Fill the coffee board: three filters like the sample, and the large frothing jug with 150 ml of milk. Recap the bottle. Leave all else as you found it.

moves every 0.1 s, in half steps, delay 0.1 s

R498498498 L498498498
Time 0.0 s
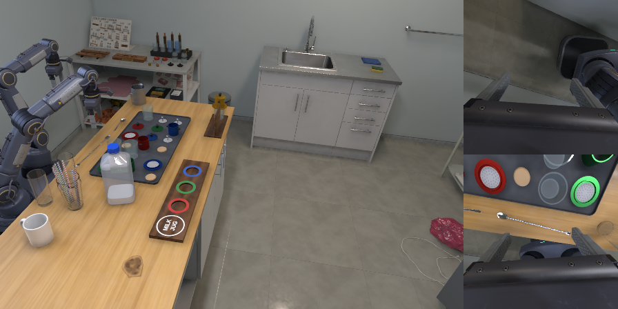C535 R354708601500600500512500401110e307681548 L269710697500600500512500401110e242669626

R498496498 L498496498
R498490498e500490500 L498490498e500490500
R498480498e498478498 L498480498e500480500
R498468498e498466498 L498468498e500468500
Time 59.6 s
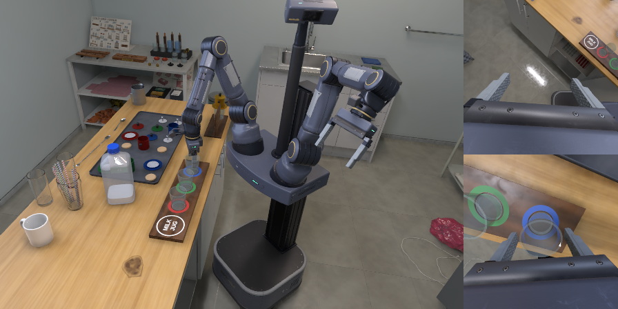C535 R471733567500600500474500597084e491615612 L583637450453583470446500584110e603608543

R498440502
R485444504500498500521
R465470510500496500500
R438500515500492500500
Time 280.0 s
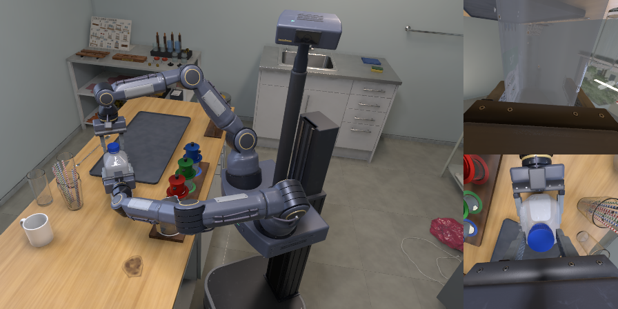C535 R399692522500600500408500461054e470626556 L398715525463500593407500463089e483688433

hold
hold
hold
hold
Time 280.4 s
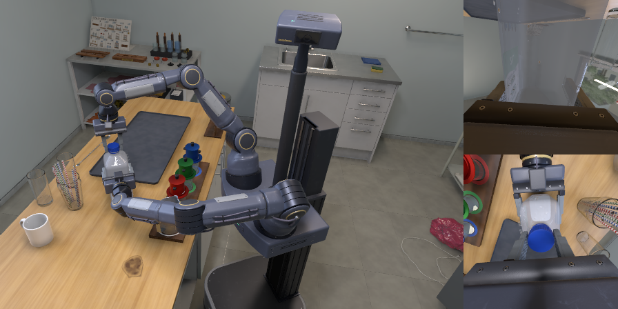C535 R399692522500600500408500461043e470626556 L398715525463500593407500463089e483688433

hold
R502500500500508500500
R502500500500546500500
R502500500500588500500
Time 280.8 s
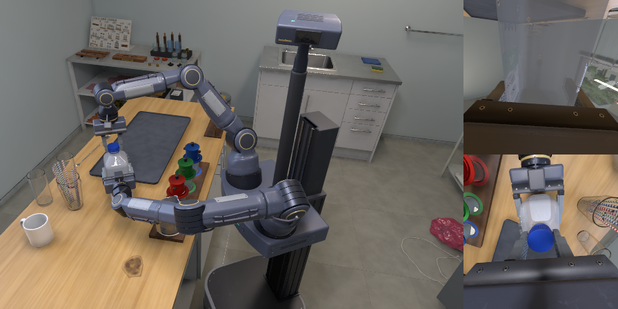C535 R399692522500600500406500465042e470626556 L398715525463500593407500463089e483688434

R502500498500610500500
R502500498500616500500e505496472
R504500498500616500500
R504500500500616500500
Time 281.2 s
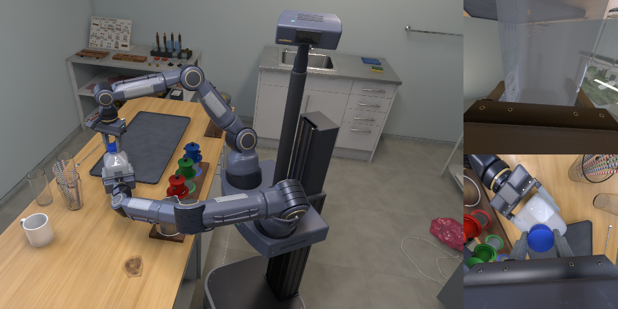C535 R399692522500600500409500541042e471625552 L398715525463500593407500463089e483688434

R504500500500616500500
R502500500500618500500
R504500500500618500500
R504500498500610500500
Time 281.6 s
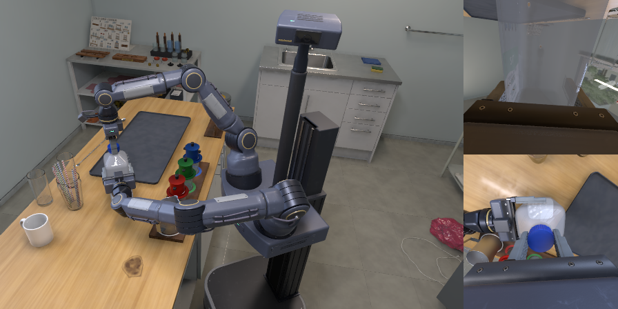C535 R399692522500600500468500595042e473624548 L398715525463500593407500463089e483688434

R504500498500592500500
R502500498500574500500
R504500500500562500500
R504500500500560500500
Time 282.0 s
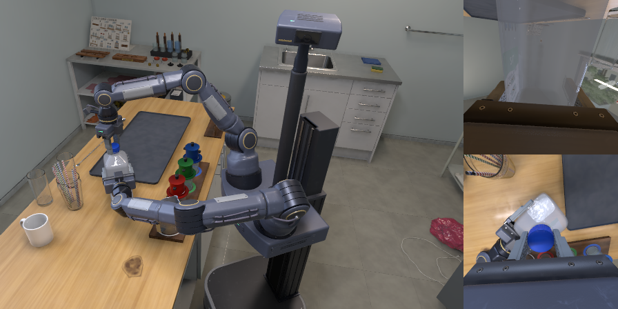C535 R399692522500600500529500596042e474624545 L398715525463500593407500463089e483688433

R504500498500558500500
R502500498500560500500
R502500498500562500500
R502498500500492500500 L502496500500500500500
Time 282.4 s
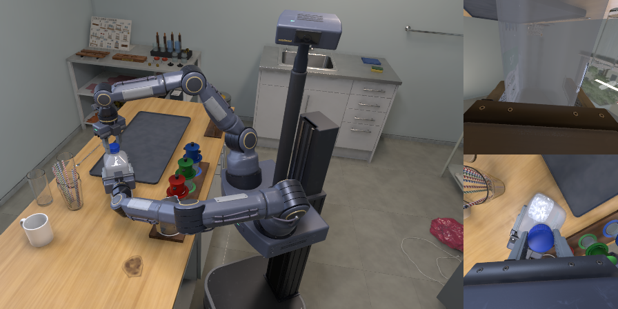C535 R399692522500600500565500576042e474623542 L398715525464500593407500464089e483688434

hold
R504498500
hold
hold
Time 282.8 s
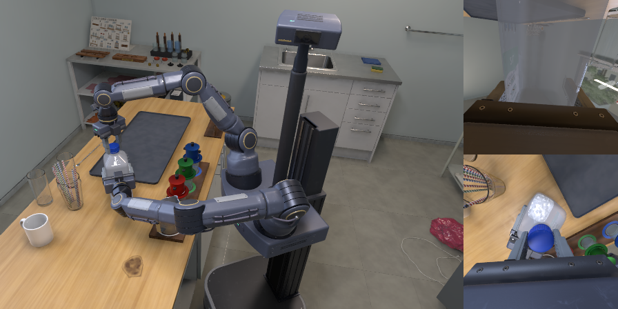C535 R399692522500600500560500580042e474624543 L397715525463500593407500463089e483688434

hold
hold
hold
L504498498
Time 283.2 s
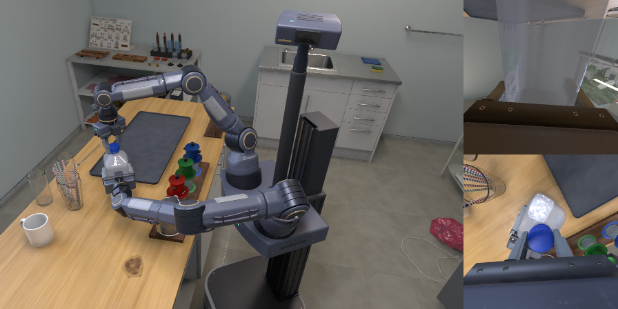C535 R399692522500600500559500581042e475623543 L397715525463500593407500463089e483688433

hold
hold
hold
hold
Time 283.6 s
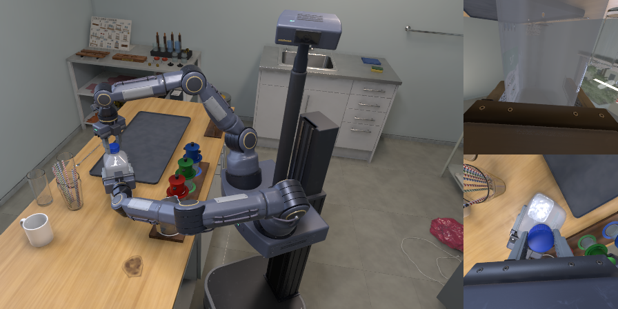C535 R399692522500600500559500581042e475623543 L398715525463500593407500463089e483688433

hold
hold
hold
hold
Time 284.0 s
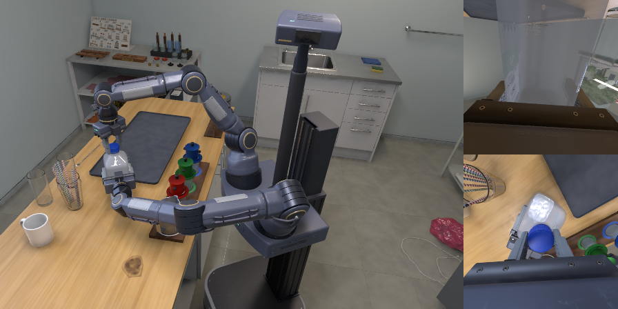C535 R399692522500600500559500581042e475623543 L398715525463500593407500463089e483688433

hold
hold
R504498500500514500500
R504498500500530500500
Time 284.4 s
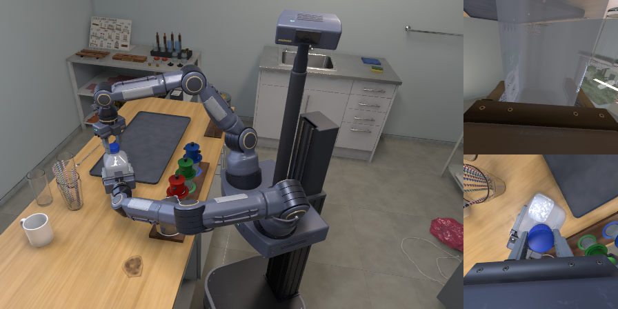C535 R399692522500600500560500580042e475623543 L398715525463500593407500463089e483688433

R502498500500542500500
R502498500500546500500
R502498500500532500500
hold
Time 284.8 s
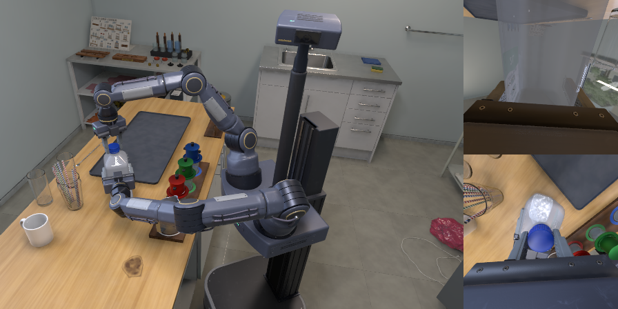C535 R399692522500600500577500564042e475623542 L398715525466500594406500466089e483688434

hold
hold
hold
hold
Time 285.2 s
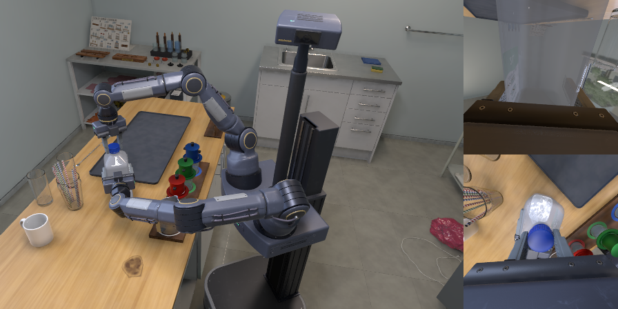C535 R399692522501600500578500563042e475623541 L398715525466500594406500466089e483688435

hold
hold
hold
hold
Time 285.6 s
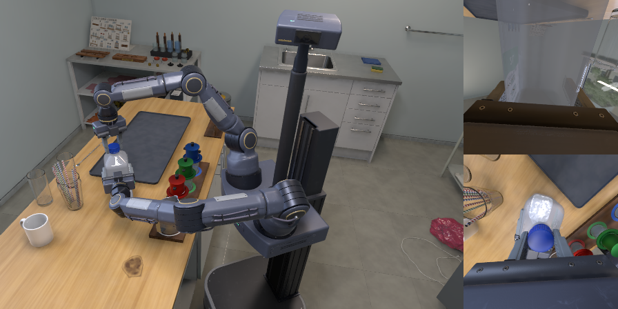C535 R399692522501600500578500563042e475623541 L398715525466500594406500466089e483688435

hold
hold
hold
hold
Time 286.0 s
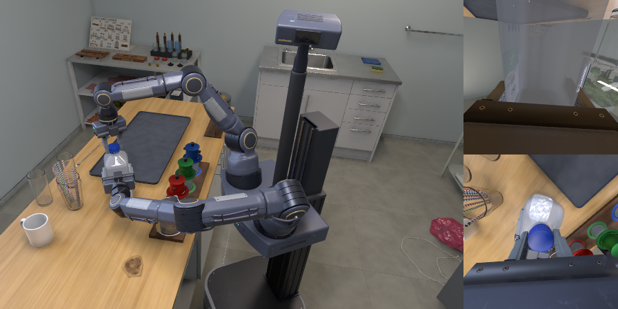C535 R399692522501600500578500563042e475623541 L398715525466500594406500466089e483688435

hold
hold
hold
hold
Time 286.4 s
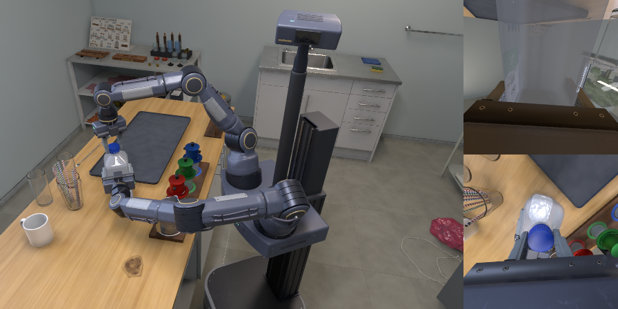C535 R399692522501600500578500563042e475623541 L398715525466500594406500466089e483688435

hold
hold
hold
hold
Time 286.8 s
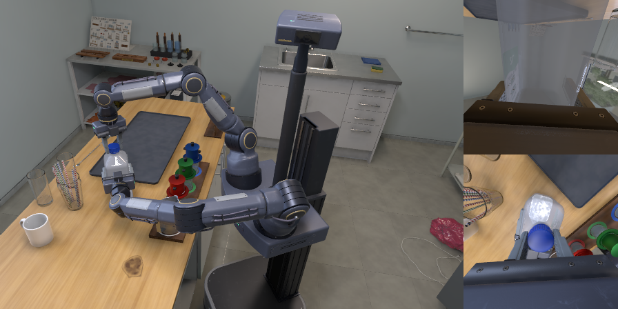C535 R399692522501600500578500563042e475623541 L398715525466500594406500466089e483688435

hold
hold
hold
hold
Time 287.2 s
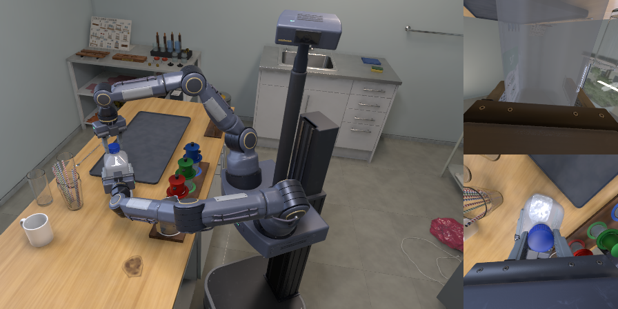C535 R399692522501600500578500563042e475623541 L398715525466500594406500466089e483688435

hold
hold
hold
hold
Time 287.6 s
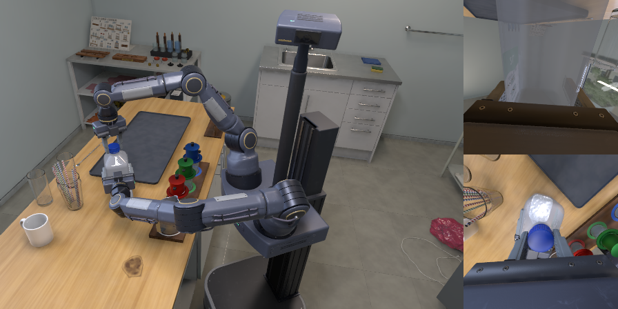C535 R399692522501600500578500563042e475623541 L398715525466500594406500466089e483688435

hold
hold
hold
hold
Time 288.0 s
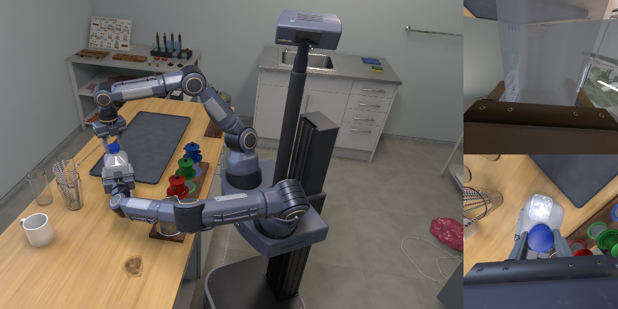C535 R399692522501600500578500563042e475623541 L398715525466500594406500466089e483688435

L502496500500500500500
hold
hold
L502498498
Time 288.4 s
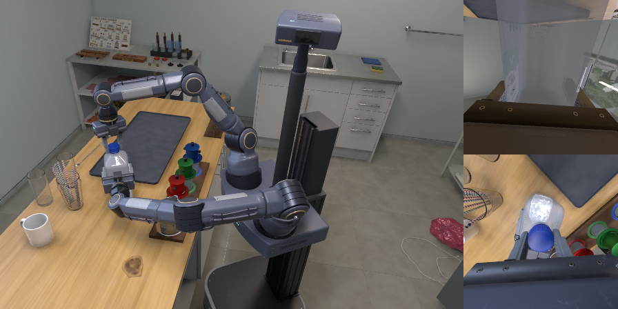C535 R399692522501600500579499562042e475624541 L398715525468500595405501468089e482688435

hold
L502498498500496502521
hold
hold
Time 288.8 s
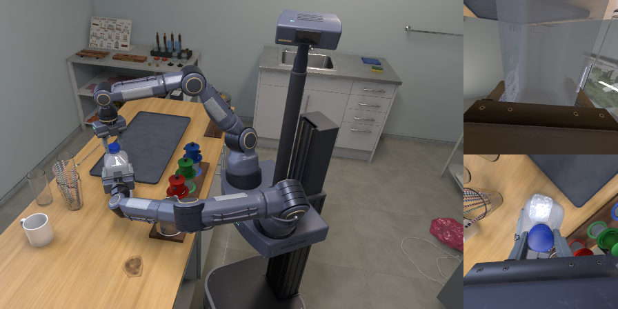C535 R399692522501600500578499562042e475624541 L398715525468500595405500468089e482688435

hold
L502498498500498500500
hold
L505498495500496500500
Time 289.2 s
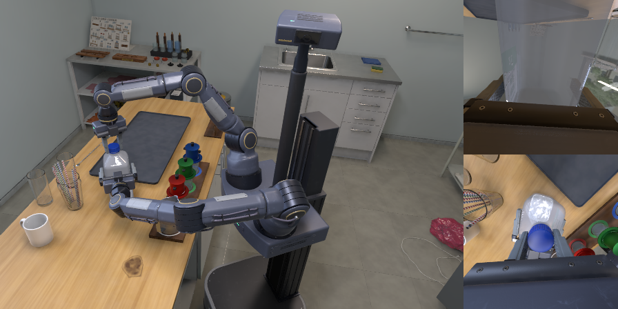C535 R399692522500600500580500561042e475624541 L398715525467500594406500467110e483688435

L508498481500494502500
L514496463
L523496446498498500500
L528494435492500497500
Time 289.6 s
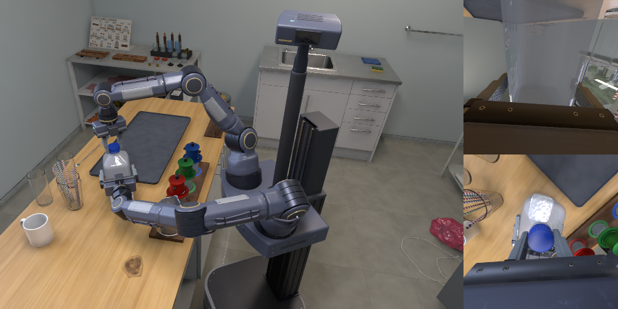C535 R399692522500600500579500561042e475624541 L400715520464500593407500464110e484687430

L528492431483500494500
L525488443475502489500
L521490460469502488500
R502494500500500500490 L515490472467500486500
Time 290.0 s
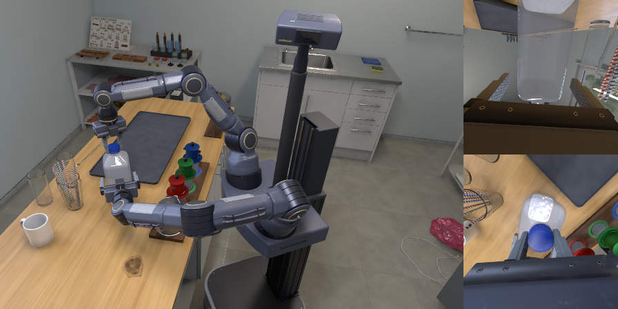C535 R399692522500600500579499561042e475624541 L404714508464511593407500464110e490676421

R502486500500498500500 L513490473465500486500
R504480500500490502500 L514480467467500488500
R504484498500476502500 L519462456469500488500
R504492498500464500500 L524444447477500491500
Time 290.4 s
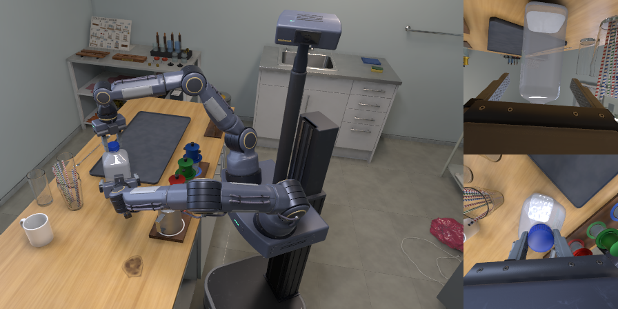C535 R399690522500600500577500564042e475623541 L407711501467539586407500464110e494658425

R502496498500460500500 L525432443487500494500
R502496500500460500500 L522438448
R504496500500458500500 L517452462
R504498498500458500500 L511472479
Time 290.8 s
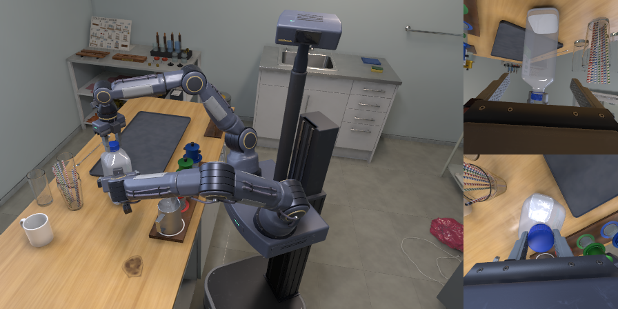C535 R399690522500600500555500583042e475623543 L412698490468547582407501463110e502645425

R502498498500460500500 L505486493
R502498500500460500500
R502496500500458500500
R504496498500458500500
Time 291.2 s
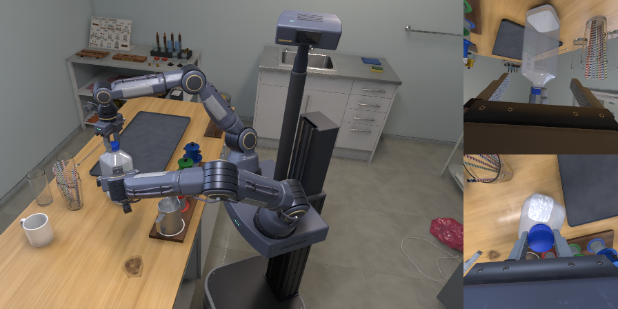C535 R399690521500600500529499596042e474623544 L412696488468547582407501464110e504643424

R504496500500458500500
R504498500500460500500
R502498500500460500500
R502498498500460502500
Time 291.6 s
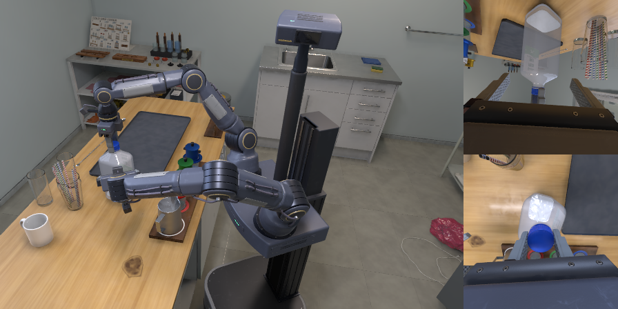C535 R399690521500600500499500600042e474624546 L412696489468547582407501464110e504643424

R502498498500458502500
R504498498500458500500
R504496500500460500500
R502498500500466500500
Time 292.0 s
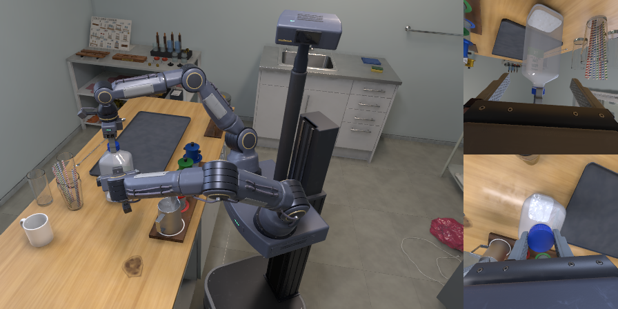C535 R399690521500600500470500595042e473624548 L412696489468547582407501464110e504643424

R502500500500474500500
R502504500500486500500
R504510500500494500500
R504512498500498500516
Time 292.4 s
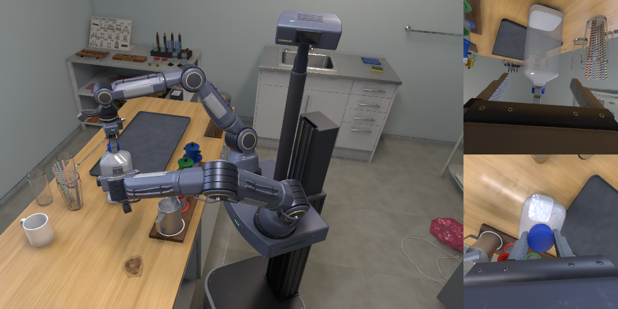C535 R399691521500600500455500589042e473624548 L412696489468547582407501464110e504643424

R504508498
hold
hold
R502500500
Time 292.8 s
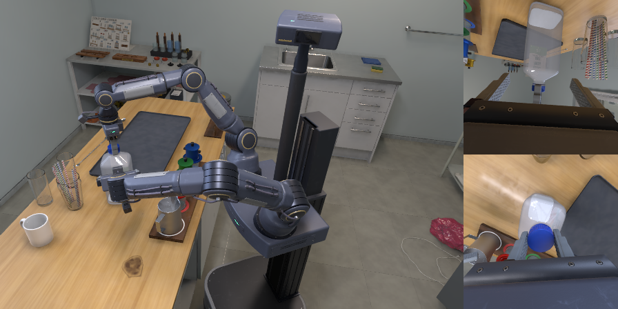C535 R399692521500600500454500589051e473624549 L412696489468547582407501464110e504643424

hold
R502490500500500500504
R502476500
R502456500
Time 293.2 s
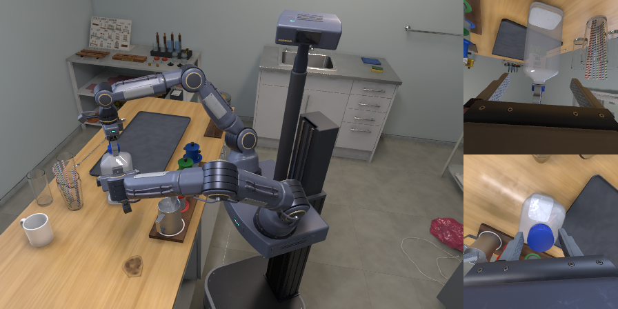C535 R399691521500600500454500589062e473624548 L412696489468547582407501464110e504643424

R504434500
R504420500
R504414500
R502424500
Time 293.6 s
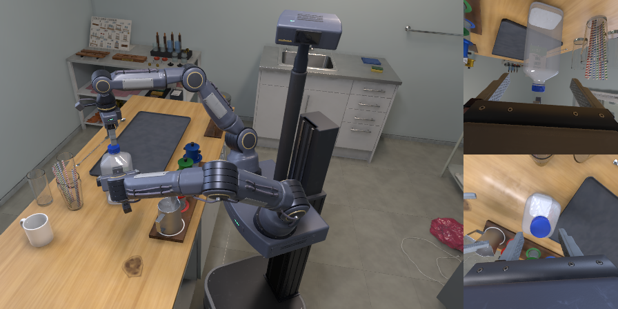C535 R399678521500600500454500589062e474624548 L412696489468547582407501464110e504643424

R502442498
R502464498
R504482500
hold
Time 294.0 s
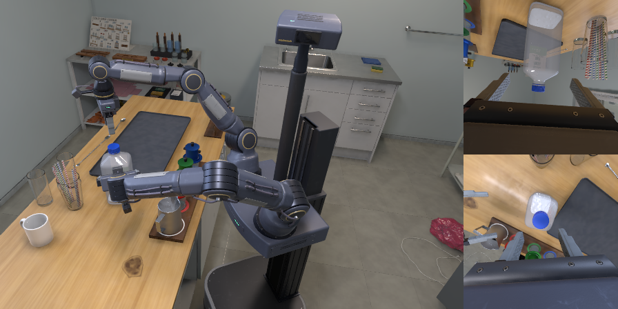C535 R399667521500600500454500589062e472625546 L412696488468547582407501464110e504643424

hold
hold
hold
hold
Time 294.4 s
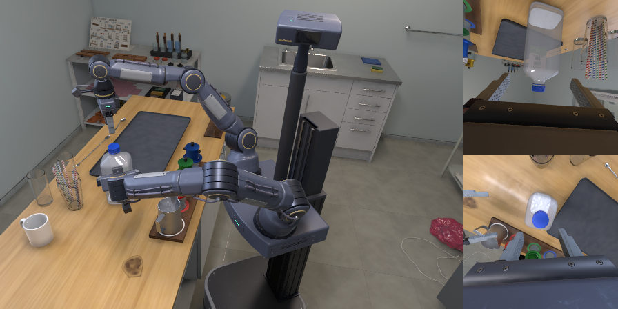C535 R399667521500600500454500589062e472625546 L412696489468547582407501464110e504643424

L504498498
hold
hold
hold
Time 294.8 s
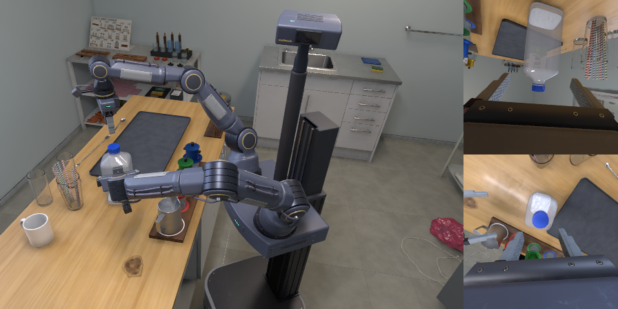C535 R399667521500600500454500589062e472625546 L412696488468547582407501464110e504643424

hold
hold
hold
hold
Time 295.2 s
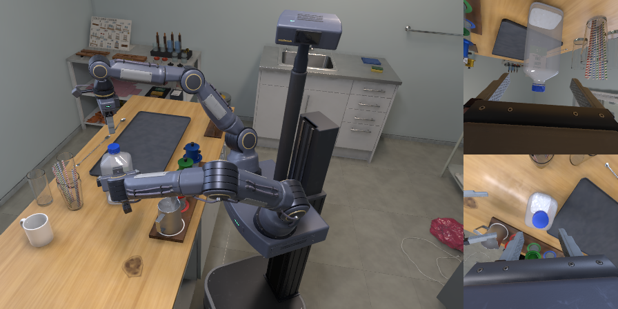C535 R399667521500600500454500589062e472625546 L412696488468547582407501464110e504643424

hold
hold
hold
hold
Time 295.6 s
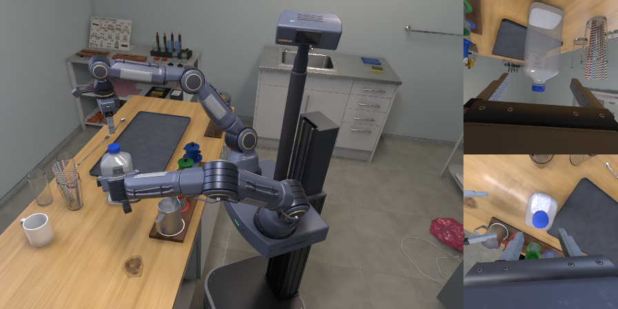C535 R399667521500600500454500589062e472625546 L412696488468547582407501464110e504643424

hold
hold
hold
hold
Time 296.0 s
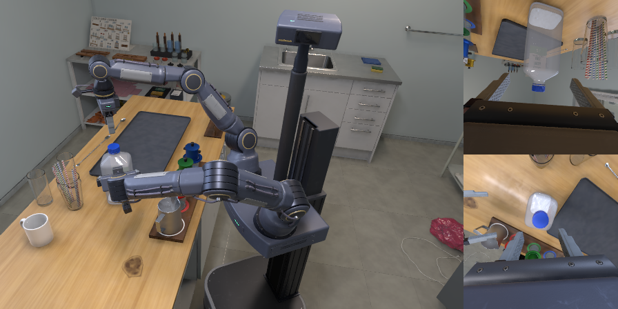C535 R399667521500600500454500589062e472625546 L412696488468547582407501464110e504643424

hold
hold
hold
hold
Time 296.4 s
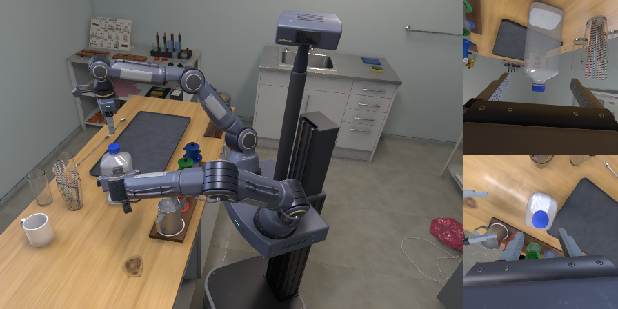C535 R399667521500600500454500589062e472625546 L412696488468547582407501464110e504643424

hold
hold
hold
hold
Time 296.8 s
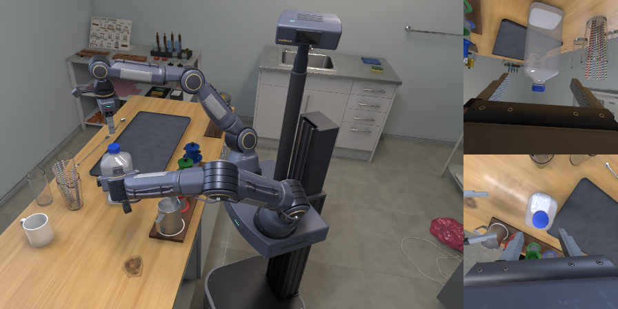C535 R399667521500600500454500589062e472625546 L412696488468547582407501464110e504643424

hold
hold
hold
hold
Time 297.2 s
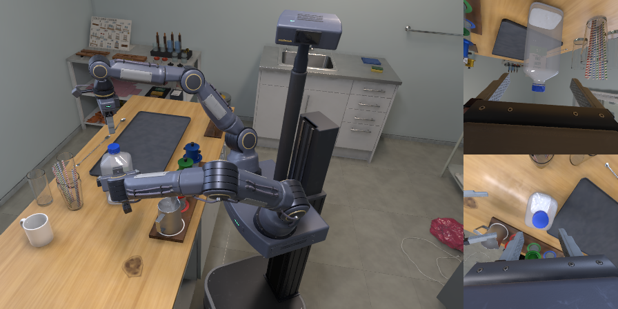C535 R399667521500600500454500589062e472625546 L412696488468547582407501464110e504643424

hold
hold
hold
hold
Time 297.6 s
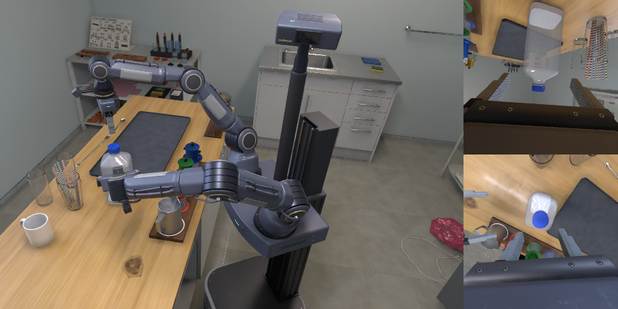C535 R399667521500600500454500589062e472625546 L412696488468547582407501464110e504643424

hold
hold
hold
hold
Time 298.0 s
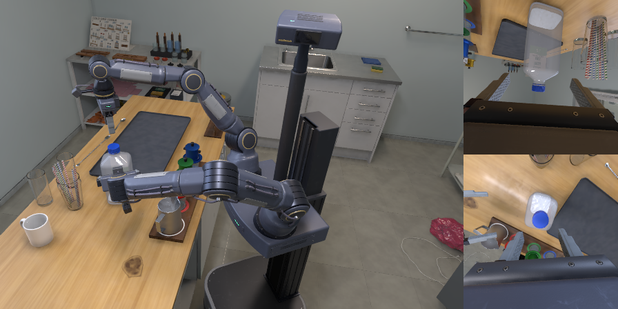C535 R399667521500600500454500589062e472625546 L412696488468547582407501464110e504643424

hold
hold
hold
hold
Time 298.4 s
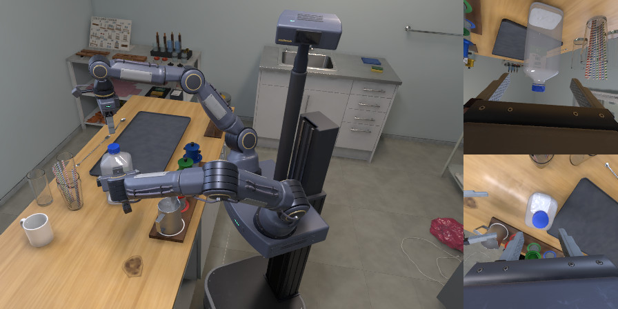C535 R399667521500600500454500589062e472625546 L412696488468547582407501464110e504643424

done
